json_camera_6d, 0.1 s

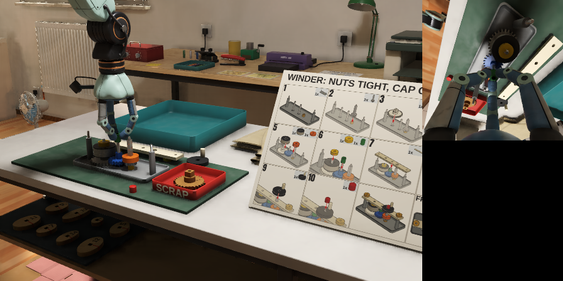R -228 -17 1222, 1 95 32, 54 -27 80, 11, tips 0 -12 147, 13 7 146, -12 7 147. Base. Camera 460, -1 -95 -31
{"arm": {"position": [-0.228, -0.017, 1.222], "rotation": [-0.842, -0.162, 0.515, 0.539, -0.274, 0.796], "gripper": 0.011, "thumb": [0.000, -0.012, 0.147], "index": [0.013, 0.007, 0.146], "middle": [-0.012, 0.007, 0.147]}, "base": [0.000, 0.000, 0.000]}

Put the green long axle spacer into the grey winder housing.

{"arm": {"position": [-0.228, -0.013, 1.223], "rotation": [-0.842, -0.162, 0.515, 0.539, -0.275, 0.796], "gripper": 0.000, "thumb": [0.000, -0.006, 0.144], "index": [0.005, 0.003, 0.143], "middle": [-0.004, 0.002, 0.143]}, "base": [0.000, 0.000, 0.000]}
